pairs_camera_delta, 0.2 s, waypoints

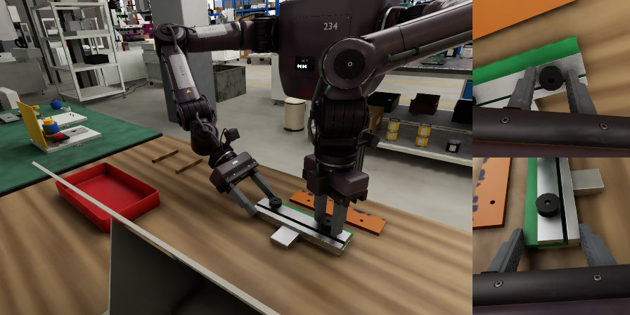R 58 101 636, 66 70 -27, -66 36 -66, 64. L 174 120 530, 5 90 43, 42 37 -83, 35. Base. Camera 1240, -5 -90 -43

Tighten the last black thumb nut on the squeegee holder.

R: position x=+0 y=+0 z=+0 rotation rx=+0.0 ry=-0.1 rz=+0.0 grip=-17 | L: position x=+0 y=+0 z=+0 rotation rx=-1.3 ry=-22.5 rz=-10.9 grip=-23
